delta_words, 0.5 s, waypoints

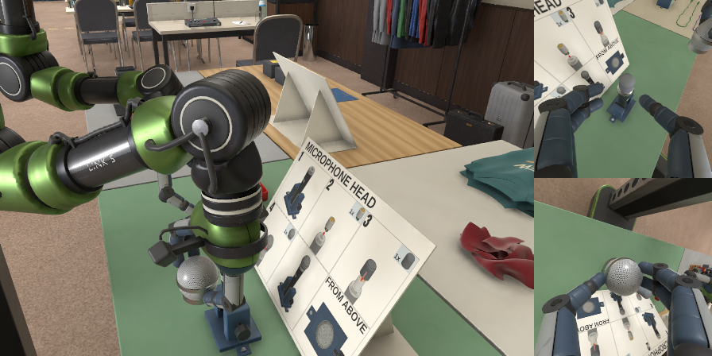R -81 363 431, -36 84 40, -55 -54 64, 43, tips 0 -32 144, 12 29 146, -12 29 146. L -99 386 644, 61 64 -47, -61 0 -79, 49, tips 0 31 144, 12 -35 146, -12 -35 146. Base. Camera 632, 0 46 89, 100 -1 0

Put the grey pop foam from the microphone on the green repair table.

R right 0 tipaway 0 close 14t500529490i500481494m500479494 L left 3 down 4 near 8 tipnear 1 cw 1 open 11t500508501i500497500m500497500
